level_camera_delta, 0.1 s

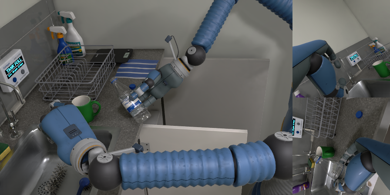R -136 705 1027, -71 12 -69, -42 72 56, 56, tips 27 32 198, 37 114 199, 7 114 199, -22 115 193. L -317 604 734, -48 67 57, 43 74 -51, 25, tips 30 -40 176, 30 -110 178, 11 -70 119, -18 -64 106. Camera 1719, -6 56 82, 99 10 0

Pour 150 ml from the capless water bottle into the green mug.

R449497468491501491485t502516498i500491498m500495499r500498500 L500500499500500500501t500500500i500500500m501500500r500500499
